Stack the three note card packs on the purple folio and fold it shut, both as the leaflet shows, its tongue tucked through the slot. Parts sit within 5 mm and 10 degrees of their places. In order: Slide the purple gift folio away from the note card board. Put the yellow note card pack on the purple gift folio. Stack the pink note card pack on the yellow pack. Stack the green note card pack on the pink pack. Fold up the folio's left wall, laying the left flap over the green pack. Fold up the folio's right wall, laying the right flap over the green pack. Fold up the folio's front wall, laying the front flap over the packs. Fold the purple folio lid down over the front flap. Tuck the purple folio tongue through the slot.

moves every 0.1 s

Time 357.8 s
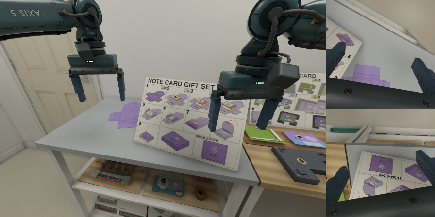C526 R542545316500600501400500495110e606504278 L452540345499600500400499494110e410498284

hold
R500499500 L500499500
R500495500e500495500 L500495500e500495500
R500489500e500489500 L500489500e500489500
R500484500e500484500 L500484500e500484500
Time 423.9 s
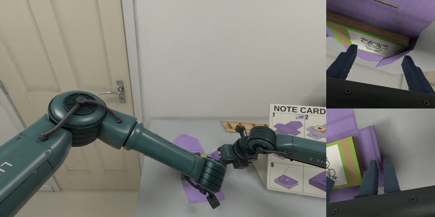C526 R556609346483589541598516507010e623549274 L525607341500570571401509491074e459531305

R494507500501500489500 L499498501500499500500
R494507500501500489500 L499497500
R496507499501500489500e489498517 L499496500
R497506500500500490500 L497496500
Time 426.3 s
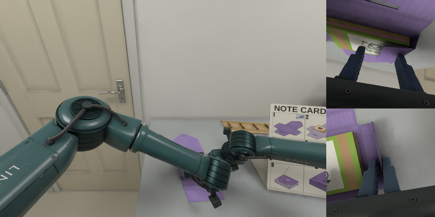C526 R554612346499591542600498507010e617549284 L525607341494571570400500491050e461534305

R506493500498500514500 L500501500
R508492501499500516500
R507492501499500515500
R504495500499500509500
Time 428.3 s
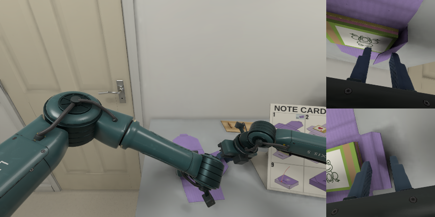C526 R557607349478590537598521507036e623548275 L520605341494571570400500492031e457532305

R502499511495499499540 L495503500
R500499512495499500540 L498503500
R499500512496499500540 L501504500
R497500511496499500540 L502504500
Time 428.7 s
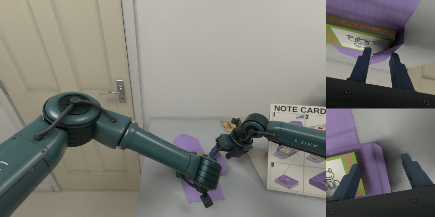C526 R557607354478593531598521507072e620548280 L520606341494571570400500492031e456532306

R493501511496499499540 L502503500
R488501510496499499532 L501503500500500499500
R483502507496500500500 L500504500
R480503504497500500500e487496516 L500504500500500499500
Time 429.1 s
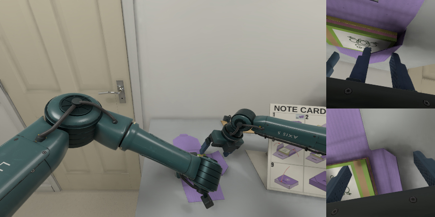C526 R551607358478594525598521507107e614548288 L520606341495570571400501492032e456533306

R480504501499500501500e489497512
R481503499500500502500e493502507 L499504500
R483503498e494504506
R485503499e493502507
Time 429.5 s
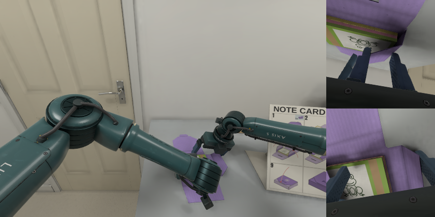C526 R543609358477594524597522507108e611548292 L520607341495570571400501492032e457533306

R487502500499499500500e492500508
R489500500498499500500
R492498499498500500500
R494495500
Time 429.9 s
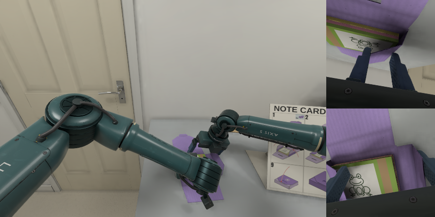C526 R539608357477595522597522507108e608548294 L520607341495570571400501492032e456533306

R494494499498499500500 L499503500499500499500
R493495500
R492496500498500500500
R492497499498500500500
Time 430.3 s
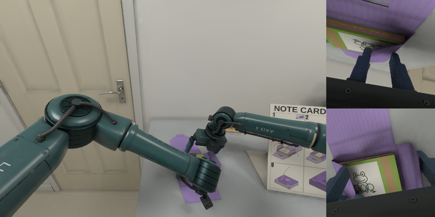C526 R536606357477595519597522507108e606547296 L520608341495571571400502492031e456533306

R493497499498500500500
R495497500
R497496500
R498496500
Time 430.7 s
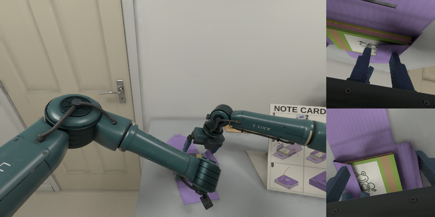C526 R534605357477596518597523506108e604547297 L520608341495571571400502492031e456533306

R499495500499500499500
R498495500499500498500
R497496500500499497500
R497498500500499495500
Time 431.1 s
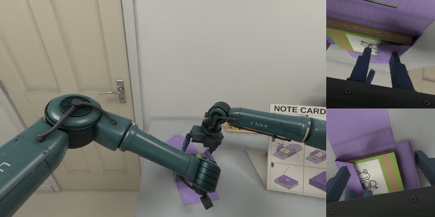C526 R533603357480596517598519507108e603546299 L520608341495571571400502492031e456533306

R496500500499500495500
R496502500499500496500
R497504499500500497500
R499505499500500497500
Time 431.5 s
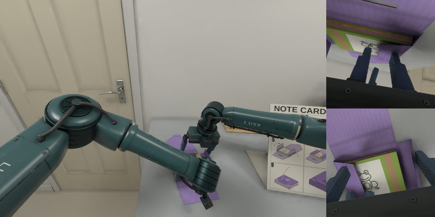C526 R532604357486598517599513507108e599545301 L520608341495571571400502492031e456533306

R499506500500500497500
R499505500500500497500
R499504500500500497500
R500503500
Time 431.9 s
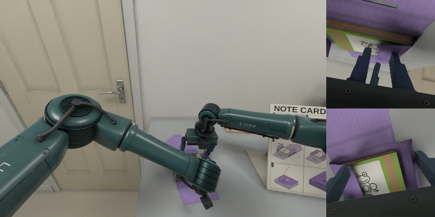C526 R532606357490598516599509507108e597545302 L520608341496571571400502492031e456533306

hold
hold
R500501500
hold
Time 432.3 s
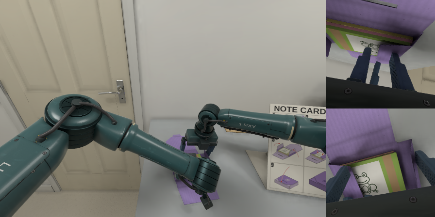C526 R532607357490598516599509507108e597545302 L520608341496571571400502492031e456533306

hold
hold
R504499500503497503500
R508498499506495507500
R509500500504496509500 L500500500500499500500
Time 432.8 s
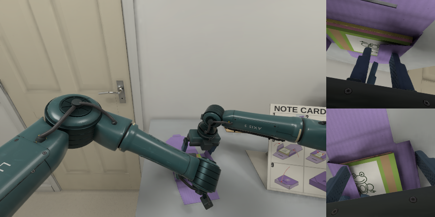C526 R534606356485597520599513511108e602546299 L520608341496571571400502492031e456533306

R507503501501498509500 L498500500500498500500
R504505502501499506500 L496501500500497500500
R502505501502500504500 L495501499500497500500
R499505500 L495500499500497500500
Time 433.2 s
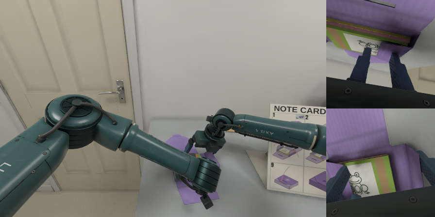C526 R536608357475594522597522514108e606548296 L519608341493571570401502488031e456533306

R498503500 L495500499500497500500
R499502500 L495500500
L496500500
hold
